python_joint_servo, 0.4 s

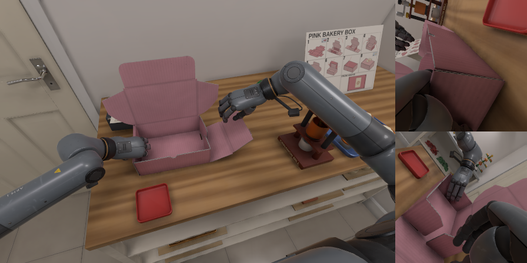R joints 10 63 -1 115 103 -69 -64, 532 -261 996, 34 17 -93, 7 98 21, 21, tips 16 28 124, 25 66 125, 6 66 124, -14 66 122. L joints 35 57 -54 118 60 -36 -46, 559 63 890, 57 -9 -82, 11 99 -4, 4, tips 17 -33 124, 24 -53 124, 6 -53 125, -13 -53 121. Torso joints 666. Base. Head -17 47. Camera 127 -23 1420, 65 -19 -73, -29 -96 0
right.servo_j([0.182, 1.108, -0.010, 2.001, 1.793, -1.196, -1.122])
right.gripper.move(0.021)
right.move_thumb(0.016, 0.028, 0.124)
right.move_index(0.025, 0.066, 0.125)
right.move_middle(0.006, 0.066, 0.124)
right.move_ring(-0.014, 0.066, 0.122)
left.servo_j([0.608, 1.001, -0.947, 2.052, 1.041, -0.625, -0.805])
left.gripper.move(0.004)
left.move_thumb(0.017, -0.033, 0.124)
left.move_index(0.024, -0.053, 0.124)
left.move_middle(0.006, -0.053, 0.125)
left.move_ring(-0.013, -0.053, 0.121)
torso.move(0.666)
base.move(0.000, 0.000, 0.000)
head.move(-0.290, 0.824)

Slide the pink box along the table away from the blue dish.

right.servo_j([0.258, 1.041, -0.037, 1.847, 1.958, -1.315, -1.087])
right.move_thumb(0.017, 0.028, 0.124)
left.servo_j([0.570, 1.226, -0.886, 2.061, 1.398, -0.535, -1.090])
left.gripper.move(0.000)
left.move_thumb(0.020, -0.062, 0.112)
left.move_index(0.023, -0.039, 0.118)
left.move_middle(0.006, -0.045, 0.120)
left.move_ring(-0.013, -0.048, 0.119)
base.move(0.000, 0.000, -0.001)
head.move(-0.289, 0.824)
